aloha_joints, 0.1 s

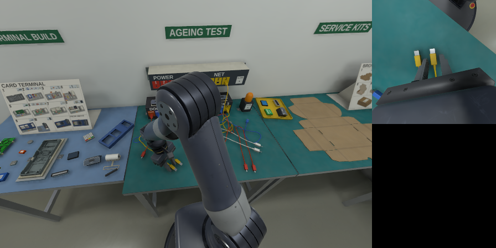R joints -37 38 99 -6 63 167, 343 183 15, -21 -28 -94, -80 60 0, 30. Torso joints 429. Base. Head -6 47. Camera 20 146 654, 68 -7 -73, -10 -99 0
[-0.638, 0.664, 1.720, -0.109, 1.099, 2.920, 0.27, 0.429, 0.000, 0.000, 0.000, -0.104, 0.821]

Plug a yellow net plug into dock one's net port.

[-0.638, 0.667, 1.720, -0.112, 1.097, 2.914, 0.01, 0.429, 0.000, 0.000, 0.000, -0.104, 0.820]
